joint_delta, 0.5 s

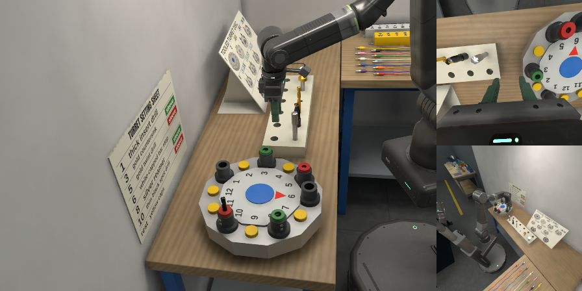R joints 4 27 80 1 73 18, 534 -99 204, 0 1 -100, 39 92 1, 41. Torso joints 454. Base. Camera 781 919 895, -5 -80 -60, -98 16 -13

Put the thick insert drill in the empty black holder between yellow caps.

R636462582497458365500 B500500500
